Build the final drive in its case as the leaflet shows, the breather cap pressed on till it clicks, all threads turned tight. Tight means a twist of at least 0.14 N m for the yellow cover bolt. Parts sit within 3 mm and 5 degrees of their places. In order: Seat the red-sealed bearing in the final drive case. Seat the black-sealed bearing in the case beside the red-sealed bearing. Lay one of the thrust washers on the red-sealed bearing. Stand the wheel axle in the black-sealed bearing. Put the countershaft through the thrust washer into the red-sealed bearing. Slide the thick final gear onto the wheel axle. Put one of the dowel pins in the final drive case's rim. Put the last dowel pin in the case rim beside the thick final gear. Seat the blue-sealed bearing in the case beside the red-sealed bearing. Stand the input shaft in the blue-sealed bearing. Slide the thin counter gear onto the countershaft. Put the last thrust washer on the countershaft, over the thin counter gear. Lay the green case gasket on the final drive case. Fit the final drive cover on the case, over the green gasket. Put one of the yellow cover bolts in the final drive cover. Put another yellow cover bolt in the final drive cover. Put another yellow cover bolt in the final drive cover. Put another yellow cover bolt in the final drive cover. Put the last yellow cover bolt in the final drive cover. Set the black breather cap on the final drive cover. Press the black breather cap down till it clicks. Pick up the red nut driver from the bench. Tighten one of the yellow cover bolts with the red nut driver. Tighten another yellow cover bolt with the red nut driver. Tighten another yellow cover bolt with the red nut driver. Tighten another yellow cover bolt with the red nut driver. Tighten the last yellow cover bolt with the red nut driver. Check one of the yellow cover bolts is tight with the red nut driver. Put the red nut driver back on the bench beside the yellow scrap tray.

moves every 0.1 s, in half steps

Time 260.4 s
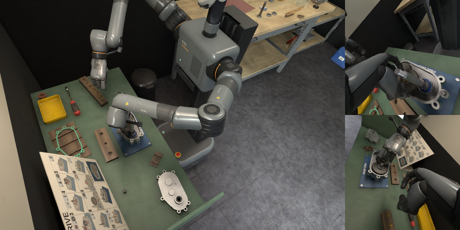C555 R437700424499600500493500400007t517530608i525563609m506544575r487540566e464616526 L467718383494600499502499400014t517475607i526432609m506456575r487460567e548641343

L500470502
L500468500e506478502
L500472498e504482502
L500482500
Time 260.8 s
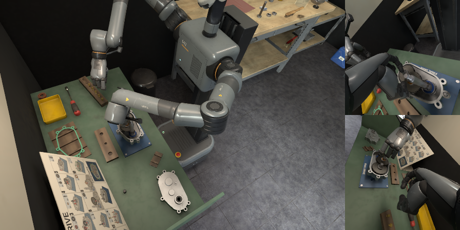C555 R437700424499600500493500400007t517530608i525563609m506544575r487540566e464615526 L467711383494600499502499400014t517475607i526432609m506456575r487460567e549637343

hold
hold
hold
L500500500 B504500500
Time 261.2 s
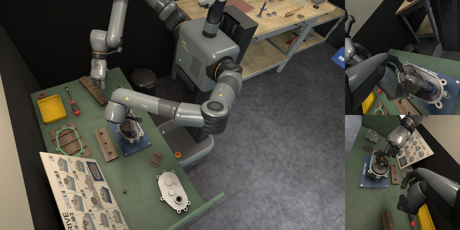C555 R437700424499600500493500400007t517530608i525563609m506544575r487540566e464615526 L467710383494600499502499400014t517475607i526432609m506456575r487460567e549637343

B515500500
B528500500
B534500500
B529500500
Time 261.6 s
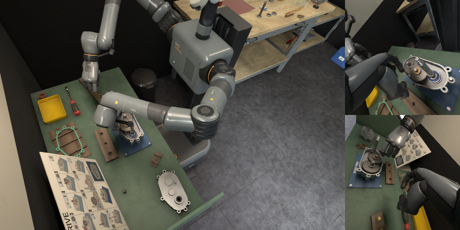C555 R426701418500600500493500400007t517530608i525563609m506544575r487540566e455615520 L457711377494600499502499400014t517475607i526432609m506456575r487460567e541637338

B516500500
hold
hold
hold
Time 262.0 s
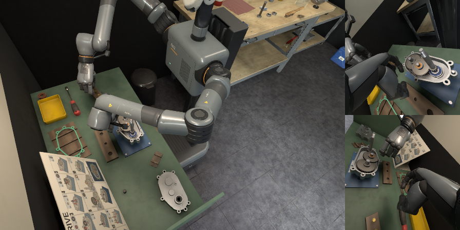C555 R425700417499600500493500400007t517530608i525563609m506544575r487540566e452615519 L456710376494600499502499400014t517475607i526432609m506456575r487460567e538637335

hold
hold
hold
hold
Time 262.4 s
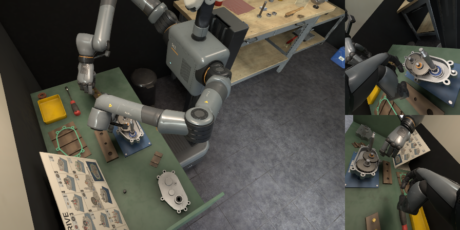C555 R424701416500600500493500400007t517530608i525563609m506544575r487540566e452616518 L454711375495600499502499400014t517475607i526432609m506456575r487460567e537637336

hold
hold
R494504496500504500500t500498500i500501500 L504500496500496500500
R483514489500510500500t500494500i500505499e493504489 L503502488500490500500
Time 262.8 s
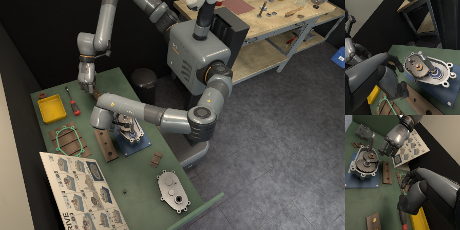C555 R424701416499600500491500400008t517530608i525563609m506544575r487540566e452615518 L456710376494600499504499400014t517475607i526432609m506456575r487460567e538637335

R477520484500518500500e489510485 L507502484502484498500
R473522482500522500500e486512479 L515498483502478498500
R468528478500528500500i500502500e480518474 L519496481502472500500
R464532473498534500500e476528476 L520498479502468500500
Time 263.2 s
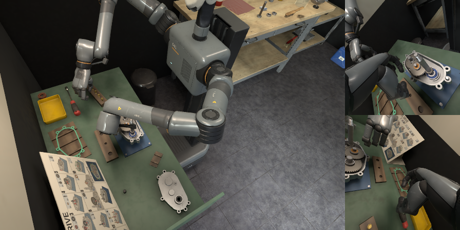C555 R417707412500600501472501404015t517525608i526568609m506544575r487540566e448618513 L459710372495600499522500402014t517475607i526432609m506456575r487460567e544636333

R458538471498536502500e474536472 L518500477502466498500
R450540468500536502500 L518500475502464498500
R449542464498538500500 L529498466502462498500
R449544464498538502500 L537498459502462498500
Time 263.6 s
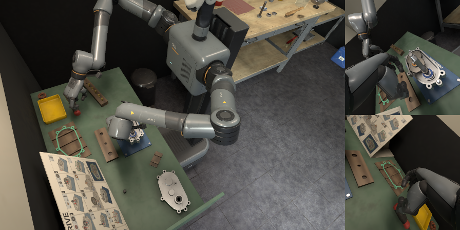C555 R407716405500600500447500415015t517524608i526568609m506544575r487540566e443626505 L465710365497600499548501413014t517475607i526432609m506456575r487460567e555633331

R449546464500538502500 L535498461502464498500
R447544462500538502500 L531498464502464498500e552482502
R447544464498538502500 L531498462500464498500
R450542468498538502500 L533498458500464498500
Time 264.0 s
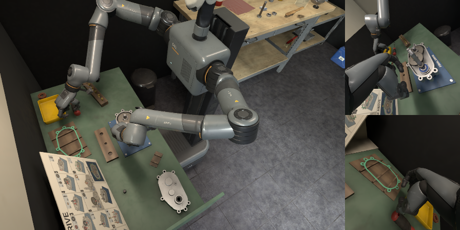C555 R396726397500600500425500434015t517524608i526568609m506544575r487540566e438636493 L472710357499600500571501429014t517475607i526432609m506456575r487460567e568630332

R456538471500538502500 L531498464500464498500
R460532473500536502500e499534440 L524498474500462498500
R464528475500530502500 L520500477500464498500
R469526480500524502500 L520498477500468498500
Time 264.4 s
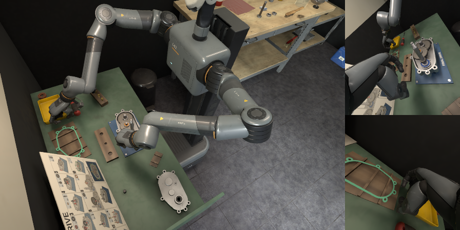C555 R388733391500600501411500454015t517524608i526568609m506544575r487540566e438644480 L477710351500600500587500451014t517475607i526432609m506456575r487460567e579629333

R477520486500518500500 L517498481500472498500
R485512491498512500500 L515498485500476500500
R492504495498506502500 L511500489500482500500
R498500498500502502500 L509500491500488500500
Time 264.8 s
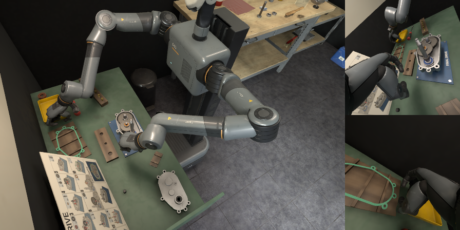C555 R385735389500600500408500461015t517524608i526568609m506544575r487540566e439648476 L480709347501600501594500466014t517475607i526432609m506456575r487460567e585630334

R500500500
hold
hold
hold
R500510500
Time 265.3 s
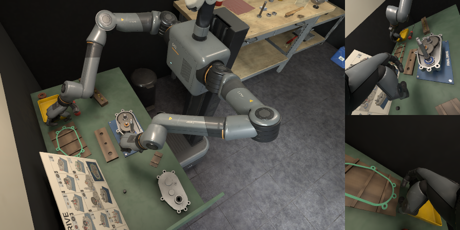C555 R385735389500600500408500461015t517524608i526568609m506544575r487540566e439648476 L480709347500600501594500467014t517475607i526432609m506456575r487460567e586630334

R498522500
R498532500
R498534500
R500528498
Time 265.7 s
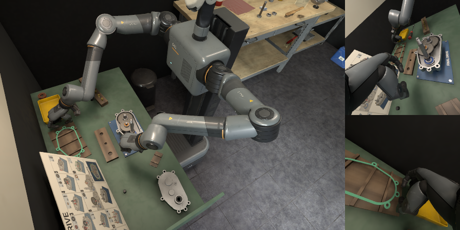C555 R384742389500600500408500461015t517524608i526568609m506544575r487540566e439652474 L480709347500600500594500467014t517475607i526432609m506456575r487460567e586630334

R500520500e503506490
R500516500e503504490
R500512500e500510496
R500510502
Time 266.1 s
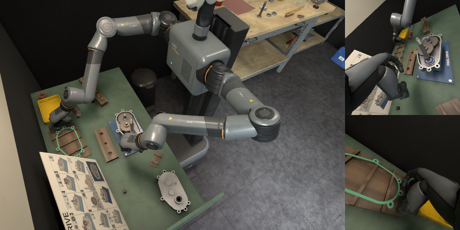C555 R385745389500600500408500461015t517524608i526568609m506544575r487540566e439654473 L480709347500600501594500467014t517475607i526432609m506456575r487460567e586630334

hold
hold
Rt501503499i500498500
Rt501505499i500495500
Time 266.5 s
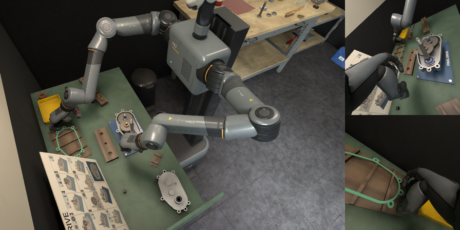C555 R384746389500600500408500461014t517526608i526567609m506544575r487540566e439654473 L480709347500600501594500467014t517475607i526432609m506456575r487460567e586629334

Rt500505500
R500500500i500495500
Ri500495500
Rt500501500
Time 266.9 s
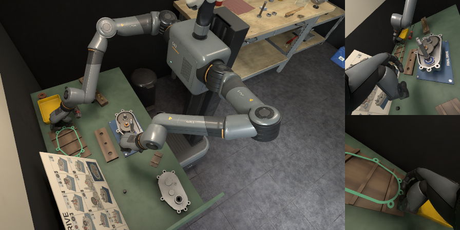C555 R384746389500600500408500461007t517530608i525562609m506544575r487540566e439654473 L480709347500600501594500467014t517475607i526432609m506456575r487460567e586629334

Rt500502500i499495500
Rt500503500i499495500
Rt500503500
Rt500504500i499495500
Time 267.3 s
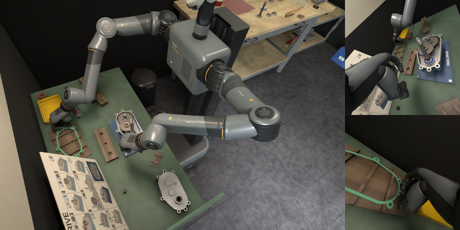C555 R384746389500600500408500461002t517532608i525557609m506544575r487540566e439654473 L480709347500600501594500467014t517475607i526432609m506456575r487460567e586629334

Rt501501499i500498499m500500499
Rt501503497i500497497m500500497r500500497
Rt501504497i500497497
Rt501506497i500494497m500500497r500500497
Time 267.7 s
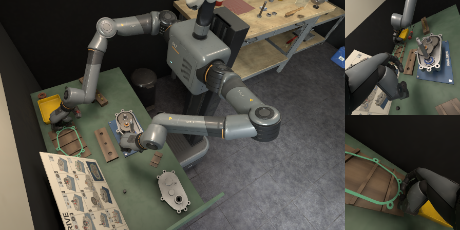C555 R384746389500600500408500461002t517531607i525556609m506544573r487540564e439654473 L480709347500600501594500467014t517475607i526432609m506456575r487460567e586629334

R500498500t501506498m500500497r500500497
R500494500m500500497r500500497
R500488500m500500497r500500497
R500480500
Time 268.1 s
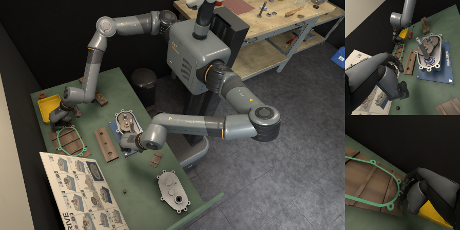C555 R384744389500600500408500461002t516532608i525555609m506544569r487540561e439654473 L480709347500600501594500467014t517475607i526432609m506456575r487460567e586629334

R502474500m500500497r500501497
R502464500
R500456500
R500458500m500500497r500501498
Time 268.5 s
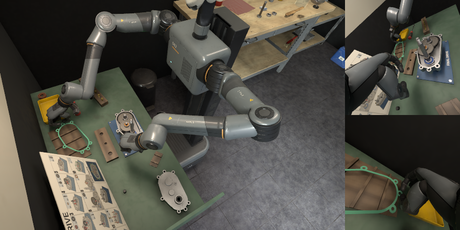C555 R384736389499600500408499461000t516533607i525555609m506544566r487541558e439649475 L480709347500600501594500467014t517475607i526432609m506456575r487460567e586629334

R500468500e502476502
R498480500
hold
hold
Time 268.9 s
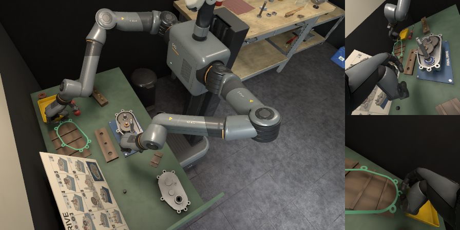C555 R384732389500600500408500461000t516533607i525555609m506544564r487542557e439646476 L480709347500600500594500467014t517475607i526432609m506456575r487460567e586630334

hold
B499500500
B491500500
B477500500
B465500500
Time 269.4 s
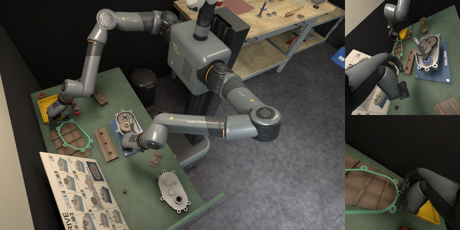C555 R387734390500600500408500461000t516533607i525555609m506544564r487542557e443646478 L483710349501600501594499467014t517475607i526432609m506456575r487460567e590630337

R512490507 B464500500
B474500501
B489500501
hold
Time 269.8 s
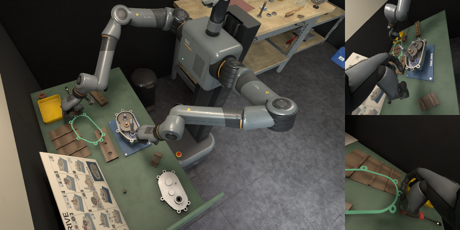C555 R400731398499600499408498461000t516533607i525555609m506544564r487542557e452646484 L496708356500600500595500467014t517475607i526432609m506456575r487460567e600630343

hold
hold
hold
hold
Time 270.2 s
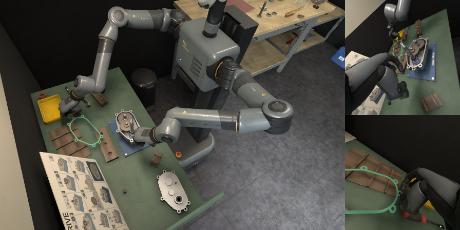C555 R397733397500600500408500461000t516533607i525555609m506544564r487542557e452646483 L494709355501600501595500467014t517475607i526432609m506456575r487460567e599630343

hold
hold
hold
hold
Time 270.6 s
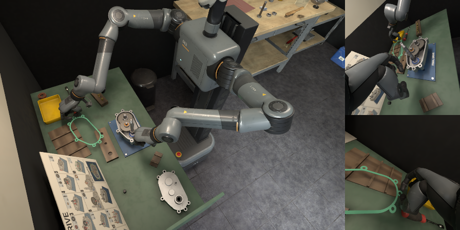C555 R397733396500600500408500461000t516533607i525555609m506544564r487542557e452646483 L493710355501600501595500467014t517475607i526432609m506456575r487460567e599630343

R510484503498502500500
R516472503498504500500
R520458505498506500500
R527446508498506500500
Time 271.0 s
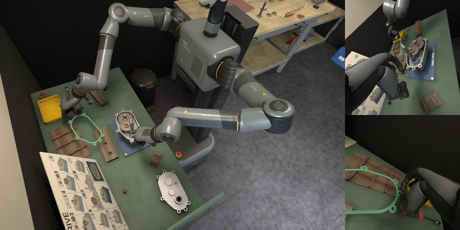C555 R400729397500600499407499463000t516533607i525555609m506544564r487542557e452642486 L494709355500600501595500467014t517475607i526432609m506456575r487460567e599630343

R537426509496508500500e506446529
R545414509496512500500
R549406512496514498500
R551406510496514498500
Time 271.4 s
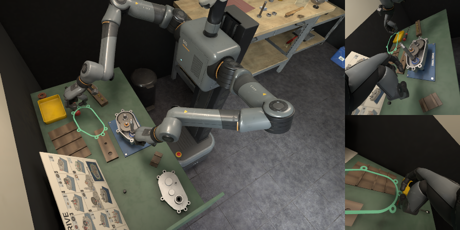C555 R410710399499600495404498471000t516533607i525555609m506544564r487542557e453631493 L494709355500600501595500467014t517475607i526432609m506456575r487460567e599630343

R555408510496514498500e518446529
R563416513496514498500e520448526
R581442516496512500500e516460525
R597472519496512498500e513472519
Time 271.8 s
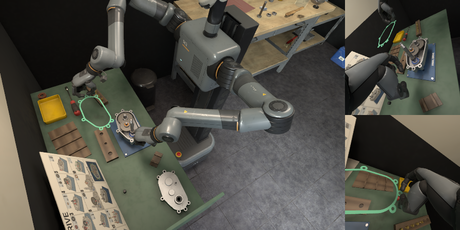C555 R424693402499600491402497481000t516533607i525555609m506544564r487542557e457621500 L494709355500600501595500467014t517475607i526432609m506456575r487460567e599630343

R603492520496514498500e511478511
R605500520496514498500e510482505
R605500520496514498500e508484497
R599504519496514498500e507486490
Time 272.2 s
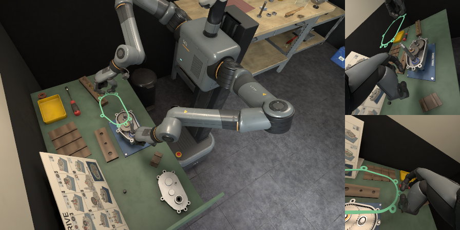C555 R446691406499599487400498492000t516533607i525555609m506544564r487542557e459617502 L494709355501600501595500467014t517475607i526432609m506456575r487460567e599630343

R577516514498510498500e503492484
R552532508
R524550504500502498500
R506564500
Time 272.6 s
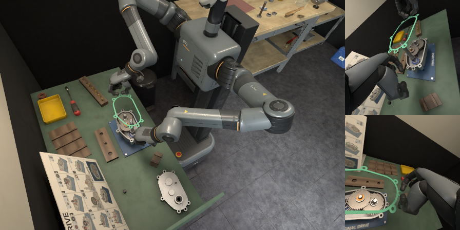C555 R458698408499599486400498496000t516533607i525555609m506544564r487542557e458617498 L494709355500600500595500467014t517475607i526432609m506456575r487460567e599630343

R500568500500500498500
R500568500e490528475
R500564500
R500558500
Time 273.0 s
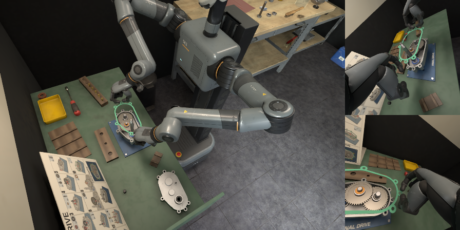C555 R458712408499599486400499496000t516533607i525555609m506544564r487542557e456624493 L494709355500600500595500467014t517475607i526432609m506456575r487460567e599630343

R500546500
R500534502
R502518502
hold
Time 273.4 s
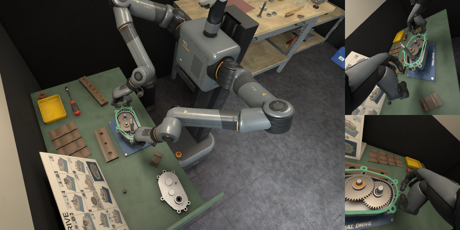C555 R458720409500599486400499496000t516533607i525555609m506544564r487542557e454629490 L494709355500600500595500467014t517475607i526432609m506456575r487460567e599630343

hold
hold
R498506498502500500500
R498510496506500502500
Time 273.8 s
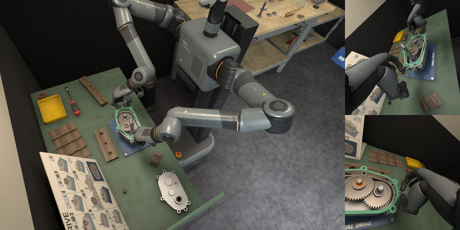C555 R458721408499599486400499496000t516533607i525555609m506544564r487542557e454629490 L494709355500600500595500467014t517475607i526432609m506456575r487460567e599630343

R498510498
R500508498502500502500
R500506500
R500504500
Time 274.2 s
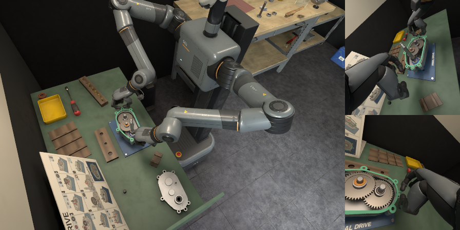C555 R458723408498599489400497496000t516533607i525555609m506544564r487542557e454630488 L494709355500600501595500467014t517475607i526432609m506456575r487460567e599630343

R500502502
R500500502502500500500
Re504492494
R498498498
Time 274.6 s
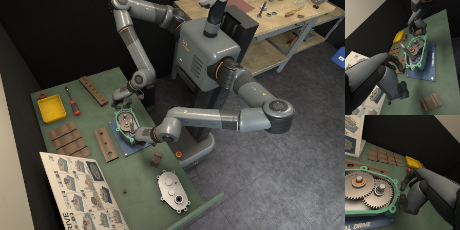C555 R458723408498599490400497496000t516533607i525555609m506544564r487542557e455630487 L494709355501600501595500467014t517475607i526432609m506456575r487460567e599631343

R500500498502500500500
hold
hold
R500498502500500502500
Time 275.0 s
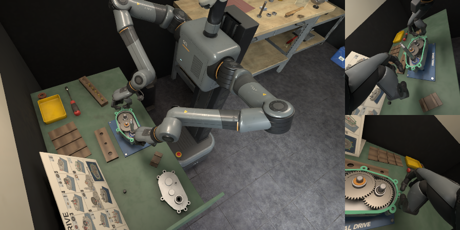C555 R458723408498600491400497496000t516533607i525555609m506544564r487542557e455629486 L494709355500600501595500467014t517475607i526432609m506456575r487460567e599631343

hold
hold
R500504500498502500500
R500508500
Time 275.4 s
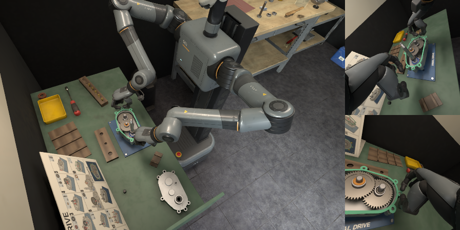C555 R458723408497599490400496497000t516533607i525555609m506544564r487542557e455630486 L494709355500600500595500467014t517475607i526432609m506456575r487460567e599631343

R498508500498500498500
R498506500496500498500
R500504502
R502506502
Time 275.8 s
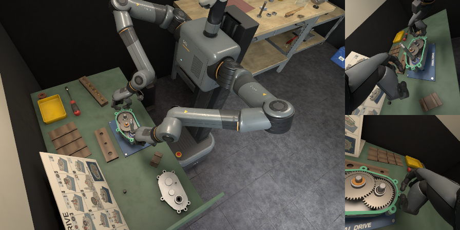C555 R458724408498599488400497497000t516533607i525555609m506544564r487542557e454631487 L494709355500600500595500467014t517475607i526432609m506456575r487460567e599631343

R502506500498500500500
R500506500m500501499r500501500
R500504500498500498500t501502499i500499499m500500502r500500502
Rt501497501i501507500m500500506r500498506
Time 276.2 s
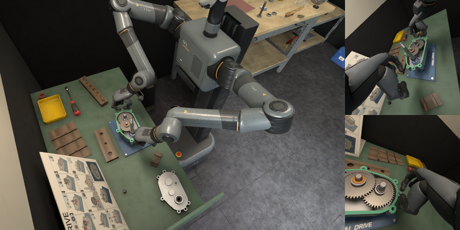C555 R458726408498599487400498497001t516533607i525555609m506545564r486543557e454632487 L494709355500600501595500467014t517475607i526432609m506456575r487460567e599631343

Rt501493501i501512500m500498509r500499507
Rt500492501m500499508
Rt500494500m500500506r500499505
Rt500498500
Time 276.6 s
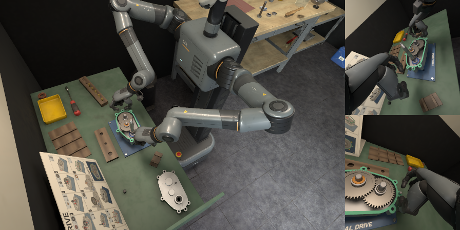C555 R458726408499599487400498497013t517526608i526566609m506543573r487541564e454632487 L494709355500600501595500467014t517475607i526432609m506456575r487460567e599631343

hold
R500498500r500500501
R500492500
R500486500
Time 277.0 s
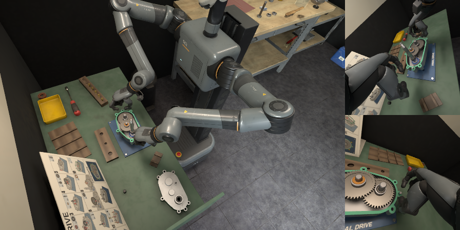C555 R458725408499599487400498497013t517525608i526567609m506544575r487540567e454631488 L494709355500600500595500467014t517475607i526432609m506456575r487460567e599631343

R500482500
R500480502
R500474502
R500468500
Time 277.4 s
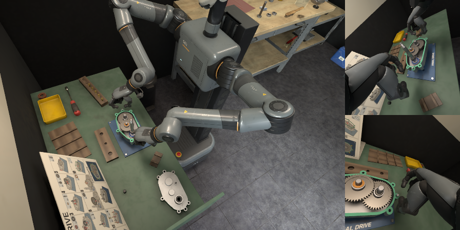C555 R458720408499599487400498497014t517525608i526567609m506544575r487540567e454629490 L494709355500600501595500467014t517475607i526432609m506456575r487460567e599631343

R500466500e507476509
R500468500
R502482500
R502494500
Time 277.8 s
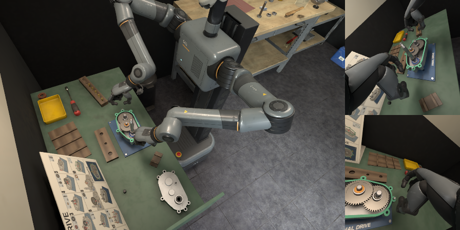C555 R458714408499599487400498497014t517525608i526567609m506544575r487540567e456625491 L494709355500600500595500467014t517475607i526432609m506456575r487460567e599630343

hold
hold
hold
Lt500505505i501492504m500499505r500500501
Lt499521514i502472508m500489522r500498515
